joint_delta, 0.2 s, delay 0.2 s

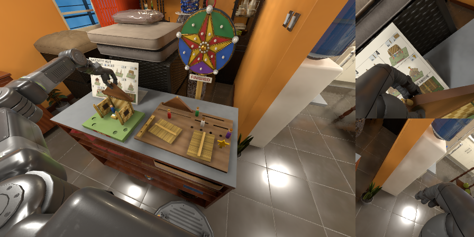R joints 7 117 24 107 -75 77 -143, 382 -396 462, 0 0 -100, 98 -17 0, 96, tips 15 -12 123, 21 106 124, 4 106 125, -13 107 122, -28 104 102. L joints 90 72 -84 57 100 -57 -19, 531 612 223, 4 -2 -100, -100 0 -4, 11, tips 15 -34 124, 24 -59 125, 6 -60 125, -10 -42 56, -22 -41 51. Torso joints 335. Base. Head 20 46. Camera 73 29 607, 64 24 -73, 34 -94 0

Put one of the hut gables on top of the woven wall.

L497502500503500503501489t502486495i499508497m500506497r500500500l501501501 E500500
